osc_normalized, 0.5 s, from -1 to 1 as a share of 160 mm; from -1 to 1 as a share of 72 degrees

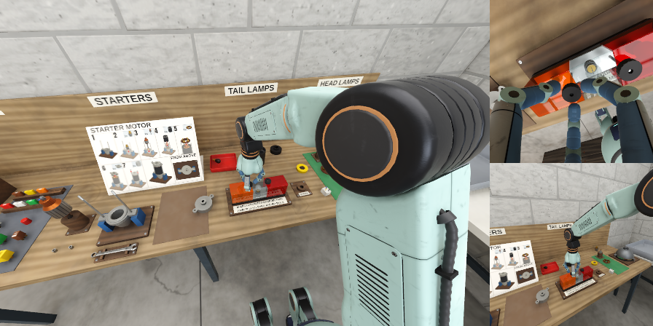R 463 85 109, -1 0 -100, -83 -56 1, 32, tips 0 -24 146, 22 10 146, -18 15 145. Base. Camera 61 192 615, 71 -16 -69, -22 -98 0

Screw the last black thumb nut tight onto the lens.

[-0.085, -0.006, 0.421, 0.008, -0.117, 0.130, -0.51, 0.000, -0.237, 0.007, 0.201, 0.130, 0.006, -0.216, 0.106, 0.003, 0.000, 0.000, 0.000]
